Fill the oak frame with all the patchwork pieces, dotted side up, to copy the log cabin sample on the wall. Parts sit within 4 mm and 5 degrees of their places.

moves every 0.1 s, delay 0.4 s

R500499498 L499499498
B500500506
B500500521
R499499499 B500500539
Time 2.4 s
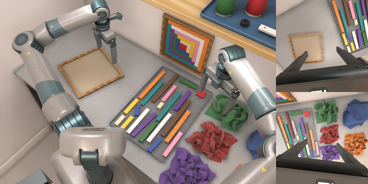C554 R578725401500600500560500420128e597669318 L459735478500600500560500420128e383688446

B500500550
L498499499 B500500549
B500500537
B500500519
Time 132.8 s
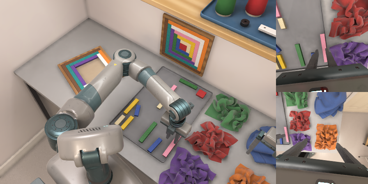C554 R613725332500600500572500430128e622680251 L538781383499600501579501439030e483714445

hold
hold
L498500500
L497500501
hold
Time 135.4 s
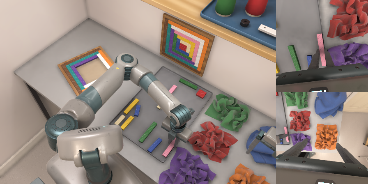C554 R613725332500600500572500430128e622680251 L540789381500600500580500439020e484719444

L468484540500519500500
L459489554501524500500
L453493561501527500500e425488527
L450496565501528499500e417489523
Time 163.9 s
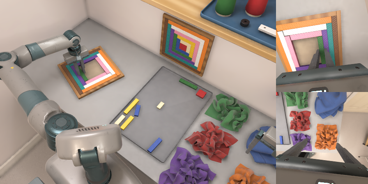C554 R613725333500600500572500430128e622680251 L415788493500600500416500445024e359702431

L502480498
L509477497500499500500
L520479496500498499500
L540485494501497499500
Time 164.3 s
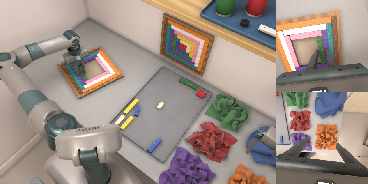C554 R613725333500600500572500430128e622680251 L415788493500600500416500445030e359702431

L557489492501495499500
Re500501501 L571492490501495499500e535504528
L577494489501494499500e542503531
L580496488501495498500e547503532
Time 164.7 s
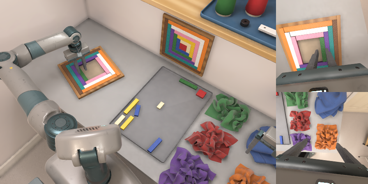C554 R613725333500600500572500430128e622680251 L419781492501600500417501444030e359701431

L580497488501494498500e550504531
L580499488501494498500e554504530
L580498488501494498500e559504529
L581499488502495498500e563504527
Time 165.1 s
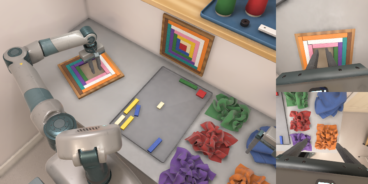C554 R613725333500600500572500430128e622680251 L438779490502600501420502440030e369703439

L580499488502495498500e565504524
L580499488502495498500e567502521
L580498488501494498500
L580498489501494498500
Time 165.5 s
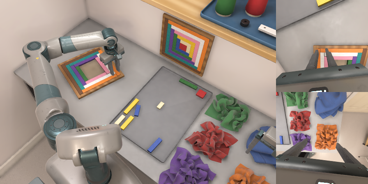C554 R613725333500600500572500430128e622680251 L469778486503600503425504434030e386704449

L580498489502494498500
L580499489502495498500
L580499488502495498500
L580499488502495498500e579500497
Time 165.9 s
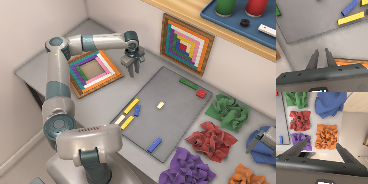C554 R613725333500600500572500430128e622680251 L493779483504600505429506430030e408705457

L580499489502494498500
L580498489502494498500
L579498489502494498500
L574501490503495498500
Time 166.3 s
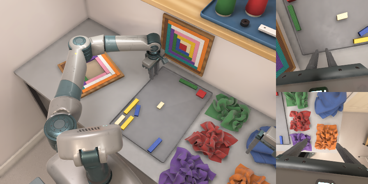C554 R613725333500600500572500430128e621680251 L524778479506600506435508425030e433706459

L566505491503495498500
L551508493
L536509495
L519506498501499499500
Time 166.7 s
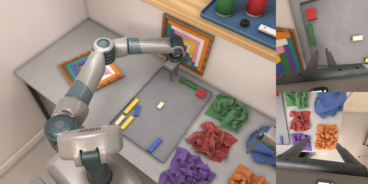C554 R613725333500600500572500430128e621680251 L548778476506600508440510421030e459706456

hold
hold
hold
hold
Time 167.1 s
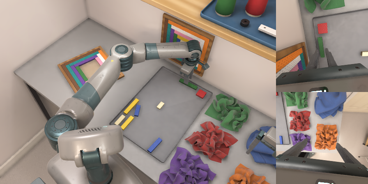C554 R613725332500600500572500430128e621680251 L568781473507599510443512419030e479708448

hold
hold
hold
L497500501
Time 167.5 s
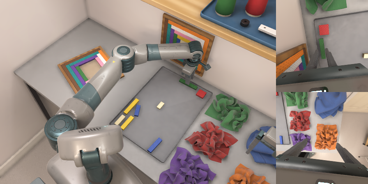C554 R613725332500600500572500430128e621680251 L570782473507599511444513418030e481709447

hold
hold
hold
hold
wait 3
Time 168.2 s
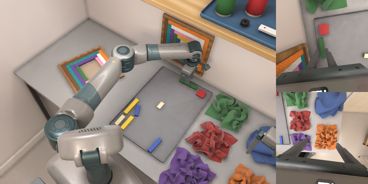C554 R613725332500600500572500430128e621680251 L569782473507599511444513418030e481709447

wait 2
L499508499
L499517499500501500500e505509496
L499522499e505510496
L499520500
L497513498
L496505496499500500500
L494500493497500501500
L492498490495500503500
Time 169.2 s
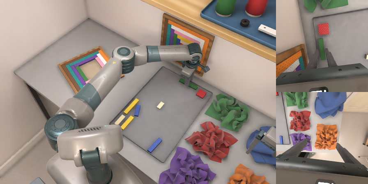C554 R613725332500600500572500430128e621680251 L569786473507599511443513419030e481711447

L491498489493500505500
L491498489493500505500
L493498492494500504500
L495498494496500503500
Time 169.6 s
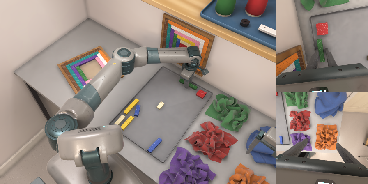C554 R613725332500600500572500430128e621680251 L569790472507599510443512419031e481712447

L498498498
L500499501
hold
hold
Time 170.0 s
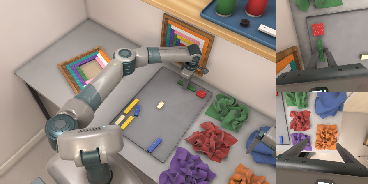C554 R613725332500600500572500430128e621680251 L566789469502600502443503418031e482713446

L499499500
hold
hold
hold
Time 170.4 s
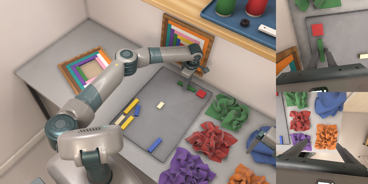C554 R613725332500600500572500430128e621680251 L566789469500600500443500418030e484713445

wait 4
L499499500500500500469
hold
hold
L498499499
L498493499
L498481499
L494473501500499499500
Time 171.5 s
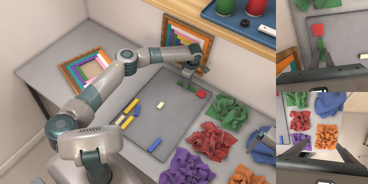C554 R613725332500600500572500430128e621680251 L566789469500600500443500418021e484713445

L486473504500496499500
L470479508499492499500
L453485514499488499500e455493521
L438489519498485499500e439495524
